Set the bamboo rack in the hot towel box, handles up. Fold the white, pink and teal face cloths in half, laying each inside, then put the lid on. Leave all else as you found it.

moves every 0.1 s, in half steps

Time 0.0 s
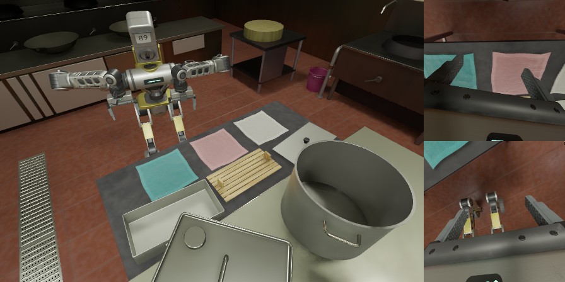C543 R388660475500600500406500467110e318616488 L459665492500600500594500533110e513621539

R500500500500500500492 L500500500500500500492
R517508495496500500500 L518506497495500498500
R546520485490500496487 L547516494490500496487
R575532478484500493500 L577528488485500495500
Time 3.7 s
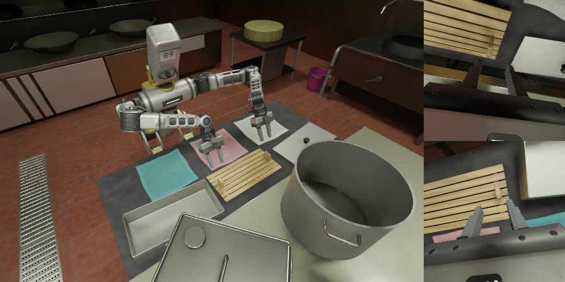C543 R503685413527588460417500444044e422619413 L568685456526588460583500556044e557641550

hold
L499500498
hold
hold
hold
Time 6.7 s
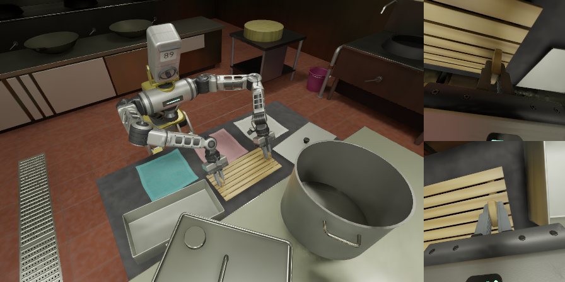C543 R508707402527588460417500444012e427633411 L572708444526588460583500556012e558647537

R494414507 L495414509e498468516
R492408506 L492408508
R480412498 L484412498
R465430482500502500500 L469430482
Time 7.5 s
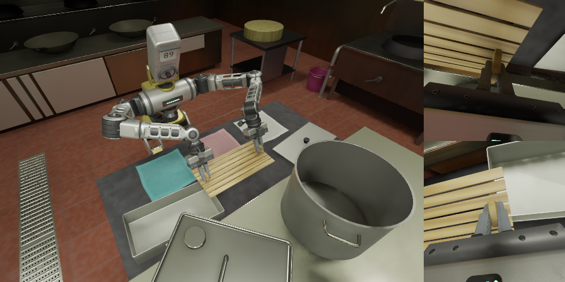C543 R491684392526588460416501446012e407621407 L556684433526588460584500554012e557637526

R414498432 L420500427500504500500e478484416
R412498433500504500500 L419500425e471484414
R412498433500504500500 L419500425499504498500e465486415
R414498432498504501500 L420500427498504501500
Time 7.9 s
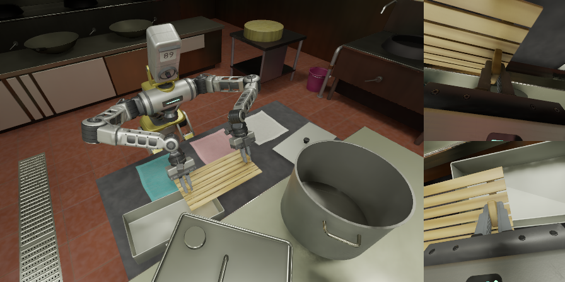C543 R471684376525588459415500448012e388624405 L536684415525588459585500552012e551634507

R414496432498504501500 L420500427
R414498432501504502500 L420500427500504500500
R414498432500504500500e435516510 L420500427500504500500
R414498432500504500500e441510514 L420500427
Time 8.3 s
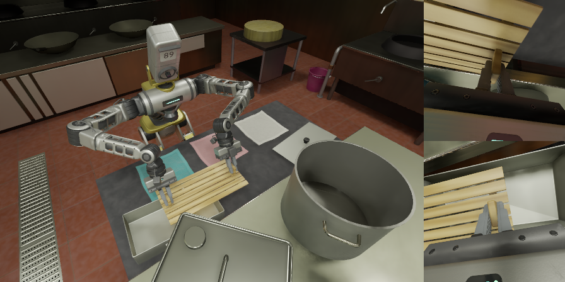C543 R455684363525588459414500449012e372628406 L521684402524588459586500551012e539633489

R414496432498504501500e447514513 L419500425497504499500
R414496432500504500500 L421500424498504501500
R414498432500504500500 L419500425500504500500
R417498435500504500500 L423500428500504500500
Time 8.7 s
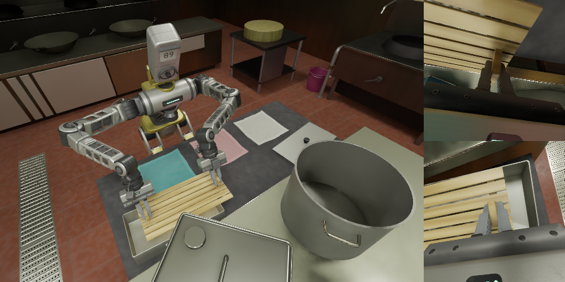C543 R434684347524588458413500451012e362632409 L501683384523588459588500548012e522635474

R430496445 L436500440
R446496457498504501500 L451500453
R471498477 L474500474497502499500
R490498491
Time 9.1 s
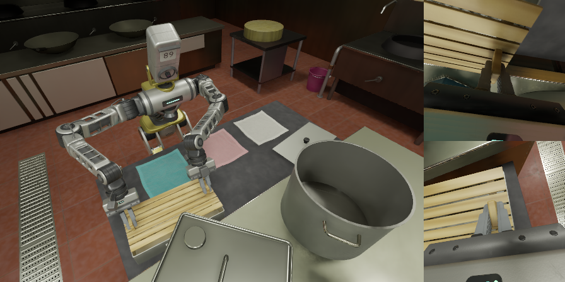C543 R425683340523588457412500453012e357634410 L492683376523588458588500547012e506637466

hold
hold
R498514501 L503516501500502500500
R499530503503502501500 L503530501
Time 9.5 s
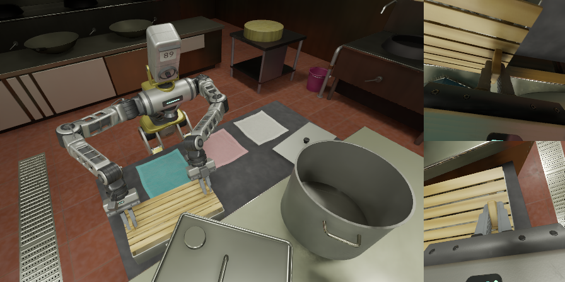C543 R425685340523588457412500453012e357634410 L492685376522588458588500547012e506638466

R499534503 L504534500502502499500
R499528503 L502528499
R500526500 L503526501
R500524500 L503524501
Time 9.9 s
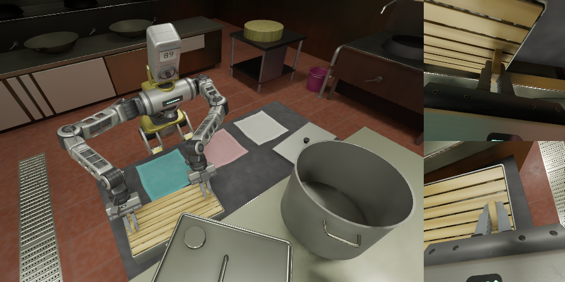C543 R424691340522588458412500453012e357636410 L492691376522588458588500547012e506641466

R500514500 L503516501
hold
hold
R500526500e504498498 L504528500
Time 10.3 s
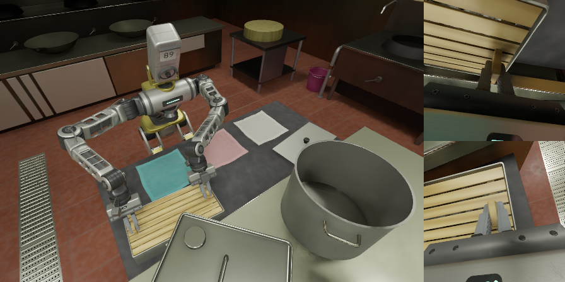C543 R424693340522588458412500453012e357637409 L492693376522588458588500547012e506642466

R500554500 L504554500
R500564500 L502566499
R500558500 L503560501
R500544500 L503546501
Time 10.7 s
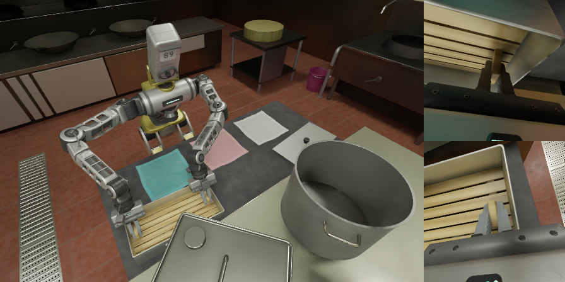C543 R424706340522588458412500453012e359639408 L492706376522588458588500547012e506648465

R500530500 L503532501
R500514500 L503516501
hold
hold
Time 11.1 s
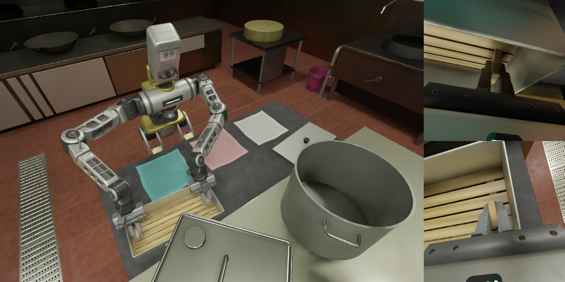C543 R424708340523588458412500453012e359641408 L492708376522588458588500547012e506650465

R501502502501502502510 L504502500500502500510
hold
R503500501502500499500
hold
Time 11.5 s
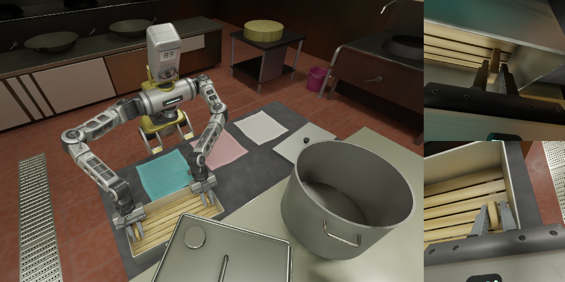C543 R424708340522588458411500453022e359641408 L493708376522588458589500546022e507650466

R501496502 L498498501
R503472501 L498474501
R503444501 L500446500
R507428506500502500500 L503428503500498500500
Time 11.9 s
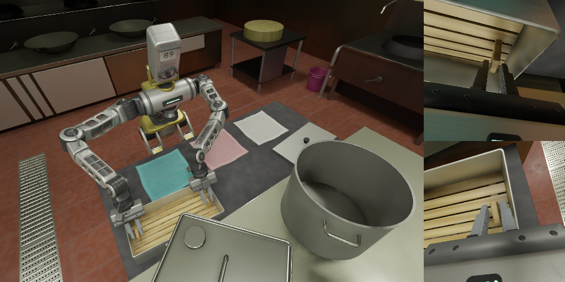C543 R425700340522588458411500454022e358639409 L493701376522588458589500546022e507647466

R514432514504508498503 L513430510500494500503
R542456534509520496500e522472495 L536454524502486504500
R569482556517530493504e540472488 L559480538504480505503
R582496568520536490500e550476484 L571496546504476505500
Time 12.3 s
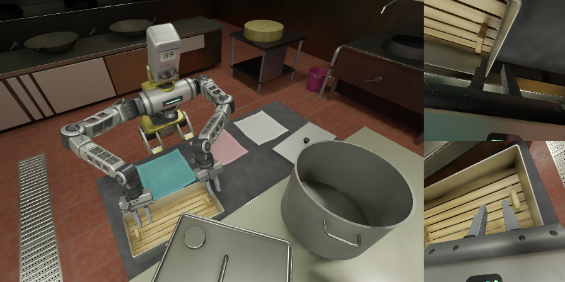C543 R433693347520590461406506466029e362634408 L500693381524589461584501554028e514640469

R583498570520538490503e554478484 L570498549502476506504
R584500572520538490500e563478485 L572498548502476506500
R585498571520538490503 L572498548504476505500
R583498570519540488500 L570498549504476505500
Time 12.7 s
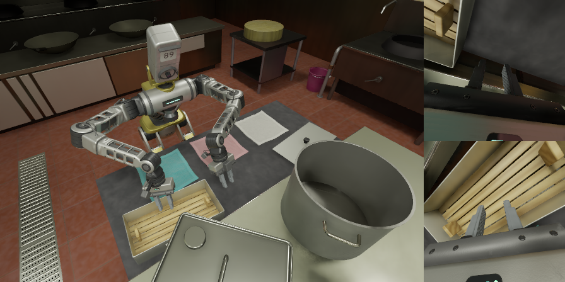C543 R453692364517594470401517499035e375629405 L517692392527591468571503570032e526638476

R585498571519540488503 L570498549503474507506
R585498571520538490500 L572498548503474507500
R585498571520538490503 L572496548504476505500
R584498572520538490500 L570496549504476505500
